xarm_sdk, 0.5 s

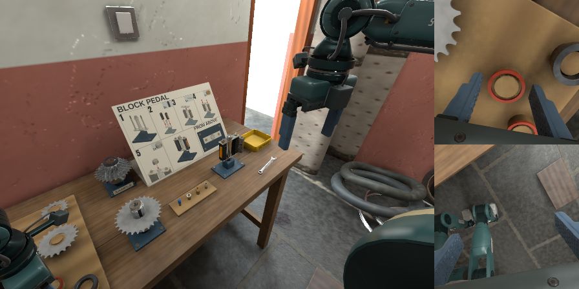R 335 -344 304, 0 0 -100, 0 -100 0, 110. L 402 222 34, 1 0 -100, -85 -52 -1, 57. Base. Camera 110 -37 509, 75 -34 -56, -41 -91 0
right.set_servo_cartesian([335.0, -344.5, 304.0, 180.0, 0.0, 0.0])
right.set_gripper_position(850)
left.set_servo_cartesian([402.3, 222.3, 34.4, -179.5, 0.0, -58.5])
left.set_gripper_position(437)
base.move(0.0, 0.0, 0.0)

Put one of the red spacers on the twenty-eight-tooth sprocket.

left.set_servo_cartesian([402.1, 222.2, 35.7, -179.2, 0.3, -58.5])
left.set_gripper_position(240)
base.move(-0.1, 0.1, 0.0)
